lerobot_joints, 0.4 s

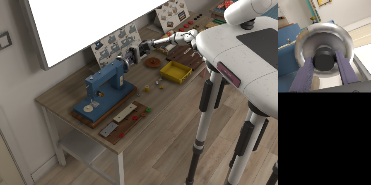R joints 12 92 -126 59 27 81 160, 754 326 204, -50 87 0, 14 8 99, 39. Torso joints 635. Base. Camera -644 831 1266, 69 -29 -66, -39 -92 0
{"j1.pos": 12.4, "j2.pos": 92.1, "j3.pos": -126.0, "j4.pos": 59.1, "j5.pos": 27.3, "j6.pos": 81.1, "j7.pos": 160.0, "grip.pos": 35, "t1.pos": 635.4, "forward.pos": 0.0, "left.pos": 0.0, "turn_left.pos": 0.0}

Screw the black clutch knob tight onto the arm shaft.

{"j1.pos": 12.6, "j2.pos": 91.7, "j3.pos": -125.3, "j4.pos": 59.0, "j5.pos": 26.6, "j6.pos": 81.0, "j7.pos": 157.3, "grip.pos": 49, "t1.pos": 635.4, "forward.pos": 0.0, "left.pos": 0.0, "turn_left.pos": 0.0}
